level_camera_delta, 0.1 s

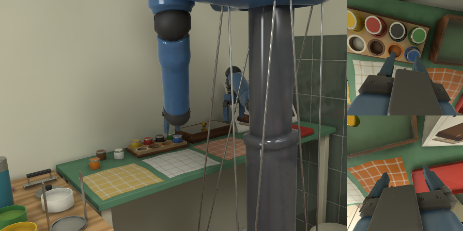R 287 427 1762, 0 100 1, 84 0 54, 94. L -33 444 1642, -13 97 22, 86 0 51, 52. Base. Camera 537, -1 22 97, 100 6 0

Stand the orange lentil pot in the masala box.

R499500500 L465500476500500500508 B500500500
